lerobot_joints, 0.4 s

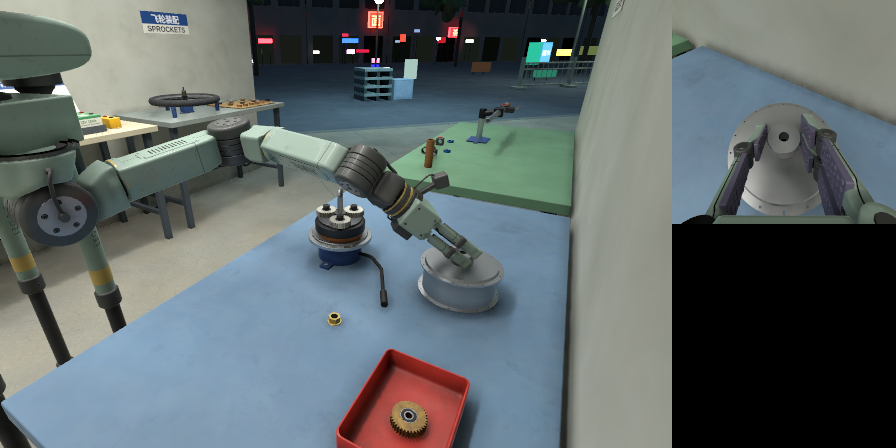R joints -66 99 90 96 125 57 -62, 918 211 898, 76 23 -61, 29 -96 0, 41. Torso joints 570. Base. Camera 851 -433 1234, -24 87 -43, 96 26 0
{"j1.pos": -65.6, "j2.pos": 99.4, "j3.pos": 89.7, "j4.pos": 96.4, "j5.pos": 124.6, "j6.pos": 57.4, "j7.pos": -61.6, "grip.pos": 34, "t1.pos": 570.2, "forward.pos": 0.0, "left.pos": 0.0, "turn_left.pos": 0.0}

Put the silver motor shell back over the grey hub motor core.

{"j1.pos": -65.9, "j2.pos": 100.5, "j3.pos": 88.4, "j4.pos": 96.3, "j5.pos": 122.9, "j6.pos": 58.1, "j7.pos": -60.6, "grip.pos": 26, "t1.pos": 570.3, "forward.pos": 0.0, "left.pos": 0.0, "turn_left.pos": 0.0}
